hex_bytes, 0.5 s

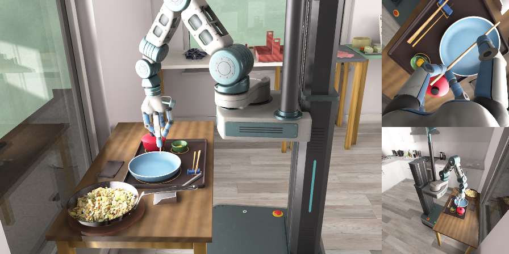R -139 566 1266, 10 99 -2, -99 10 -2, 1, tips 0 -9 158, 98 0 155, 0 11 158, -98 0 156. Base. Camera 693, -2 40 92, 100 4 0

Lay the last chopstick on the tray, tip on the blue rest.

786408B198AE8658CAFFF800800800800800800800800800800800800800800800
